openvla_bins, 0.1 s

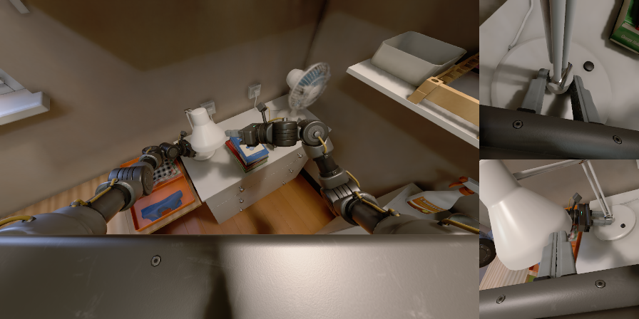R -40 -99 599, -87 -9 49, 48 -41 77, 0. L -235 -76 949, 53 -16 83, 74 56 -36, 30. Base. Head 0 58. Camera 844, 0 -53 -85

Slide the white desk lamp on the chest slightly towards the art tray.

132 128 128 127 128 128 19 128 128 128 128 128 128 56 128 128 128 128 128
